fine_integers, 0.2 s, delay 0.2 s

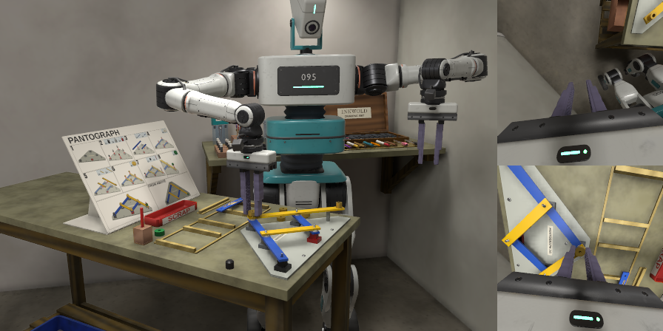R 476 -188 61, 0 1 -100, -51 -86 -1, 24. L 351 328 168, 0 0 -100, -32 -95 0, 31. Base. Camera 1601 -176 435, -98 -2 -22, -1 100 -2
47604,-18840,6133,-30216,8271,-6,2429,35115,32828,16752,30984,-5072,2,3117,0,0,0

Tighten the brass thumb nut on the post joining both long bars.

47597,-18854,6132,-29949,9209,-13,41,35113,32830,16752,30983,-5071,3,3117,0,1,1
